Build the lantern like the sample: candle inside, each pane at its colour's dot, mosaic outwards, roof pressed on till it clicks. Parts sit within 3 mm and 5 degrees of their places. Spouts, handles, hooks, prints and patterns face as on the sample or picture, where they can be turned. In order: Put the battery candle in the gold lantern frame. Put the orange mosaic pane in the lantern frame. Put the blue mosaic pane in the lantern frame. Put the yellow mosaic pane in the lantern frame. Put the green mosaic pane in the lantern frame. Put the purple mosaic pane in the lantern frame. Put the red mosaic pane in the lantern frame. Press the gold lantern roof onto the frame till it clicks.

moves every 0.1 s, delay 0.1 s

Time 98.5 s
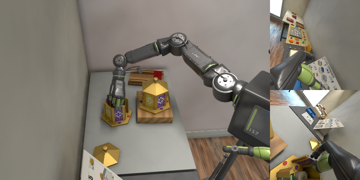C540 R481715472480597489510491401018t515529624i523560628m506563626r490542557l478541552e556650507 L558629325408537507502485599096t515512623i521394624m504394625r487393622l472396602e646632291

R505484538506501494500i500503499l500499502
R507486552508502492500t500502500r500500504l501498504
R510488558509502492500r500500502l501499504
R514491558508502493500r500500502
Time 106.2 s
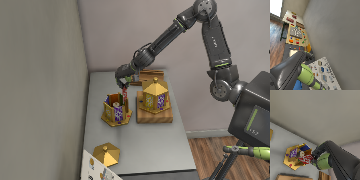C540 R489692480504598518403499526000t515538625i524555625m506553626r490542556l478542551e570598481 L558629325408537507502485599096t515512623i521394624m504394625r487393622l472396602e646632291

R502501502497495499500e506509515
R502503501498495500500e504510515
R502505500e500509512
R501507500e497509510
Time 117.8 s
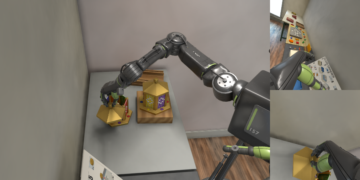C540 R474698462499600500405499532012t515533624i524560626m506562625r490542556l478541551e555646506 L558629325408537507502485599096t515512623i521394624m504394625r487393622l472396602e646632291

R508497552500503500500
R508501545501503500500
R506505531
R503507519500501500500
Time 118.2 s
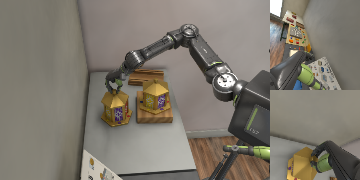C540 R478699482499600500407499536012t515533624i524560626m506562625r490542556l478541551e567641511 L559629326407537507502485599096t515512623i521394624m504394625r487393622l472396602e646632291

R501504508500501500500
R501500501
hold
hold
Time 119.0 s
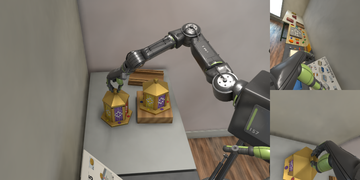C540 R478702483498600500407498537012t515533624i524560626m506562625r490542556l478541551e568641511 L558629325408537507502485599096t515512623i521394624m504394625r487393622l472396602e646632291

R501506499
R501506500
R501507500
R501506499
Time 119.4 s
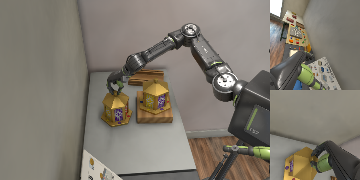C540 R478705483498600500407498537012t515533624i524559625m506562625r490542556l478541551e568641511 L558629325408537507502485599096t515512623i521394624m504394625r487393622l472396602e646632291

R501507499
R501509499
R501510500
hold
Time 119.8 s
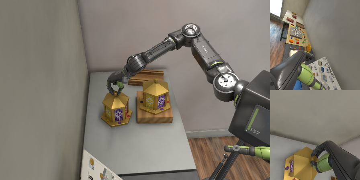C540 R478706483496600500407497537012t514534624i524559625m506562625r490542556l478541551e567641511 L559629325407537507502485599096t515512623i521394624m504394625r487393622l472396602e646632291

R501511500
R501511500
R501512500
hold
hold
R500512500
hold
R501513500
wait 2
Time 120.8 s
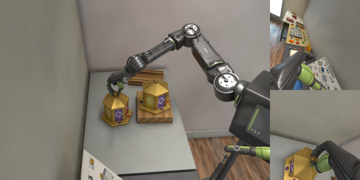C540 R478706483496600500407496537012t514534624i524559625m506562624r490542556l478541551e567641511 L559629325407537507502485599096t515512623i521394624m504394625r487393622l472396602e646632291

R501504500
R501496500
R500496500
R501496499
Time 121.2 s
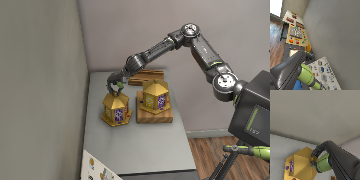C540 R477706483498600500407498537012t515533624i524559625m506561625r490542556l478541551e567641511 L558629326408537507502485599096t515512623i521394624m504394625r487393622l472396602e646632291

hold
hold
R501498499t503523491i498489496m500489495r500501500
Rt501508498i499496499m500496499
Rt500499500i500501500m500501500r500499500
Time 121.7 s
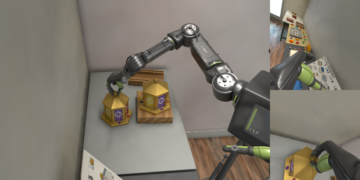C540 R478706483498600500407498537013t515533624i525559626m506562625r490542556l478541551e567641511 L558629326408537507502485599096t515512623i521394624m504394625r487393622l472396602e646632291

R501497499t500497500i500503500m500503500r500499500
Rt500495500i500505500m500505500
R501495500t500483499i499514499m500515499r500500503l500500503
R501488500t500482500i499518500m500519500r500499504l500499503
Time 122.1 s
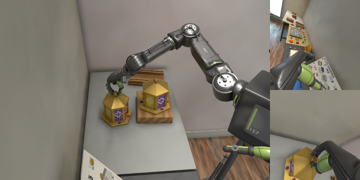C540 R477705483498600500407498537025t515526624i525565626m506568625r490541557l478541552e568641511 L559629325408537507502485599096t515512623i521394624m504394625r487393622l472396602e646632291

R502481500t500486500m500512500r500499508l501498506
R506476498t500494500
R513475495l500500503
R527475490r500500502l500500502
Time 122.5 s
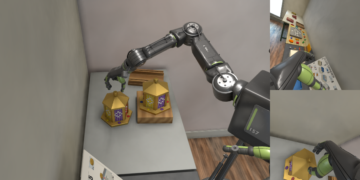C540 R479697483498600500407498537052t514513624i524580626m506581625r490540564l479539557e569640511 L558629325408537507502485599096t515512623i521394624m504394625r487393622l472396602e646632291

R540477485l500500502
R543482484500499500500r500500501
R540487486e526497504
R530492489
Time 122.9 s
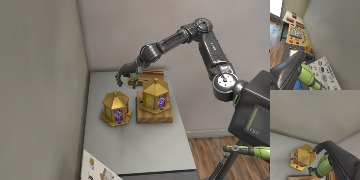C540 R497687476497600501407497536053t515513624i524580626m506581625r490540566l478539559e583635513 L559629325407537507502485599096t515512623i521394624m504394625r487393622l472396602e646632291

R520496492
R510498496
hold
hold
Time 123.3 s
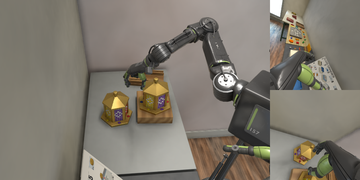C540 R502687474497600500407497536053t515513624i524580626m506581625r490540566l478539559e587635513 L559629326408537507502485599096t515512623i521394624m504394625r487393622l472396602e646632291

hold
hold
hold
hold
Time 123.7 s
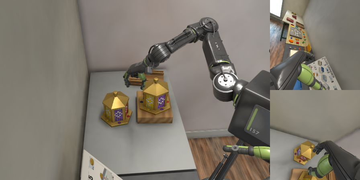C540 R502687474498600500407498536053t515513624i524580626m506581625r490540566l478539559e586635513 L559629326407537507502485599096t515512623i521394624m504394625r487393622l472396602e646632291

hold
hold
hold
hold
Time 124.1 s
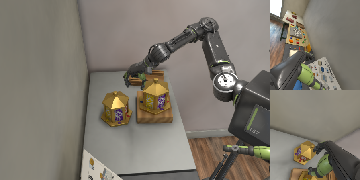C540 R502687474498600500407498536053t515513624i524580626m506581625r490540566l478539559e586635513 L559629326407537507502485599096t515512623i521394624m504394625r487393622l472396602e646632291

done
